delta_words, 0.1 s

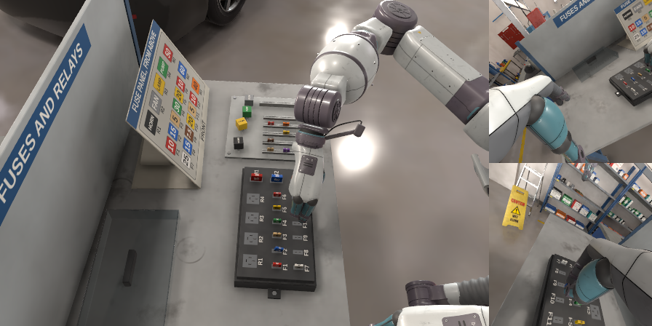R 147 800 504, -2 100 -9, -30 -9 -95, 0, tips 21 48 153, 25 69 155, 9 56 79. L 244 617 154, 0 100 0, 100 0 -4, 119, tips 22 14 152, 30 -130 154, 6 -130 154. Camera 905, 1 77 63, 100 -1 0

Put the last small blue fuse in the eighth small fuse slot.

R left 4 down 1 near 42 tipaway 0t501510497i501492497m500500500 L right 0 tipaway 0
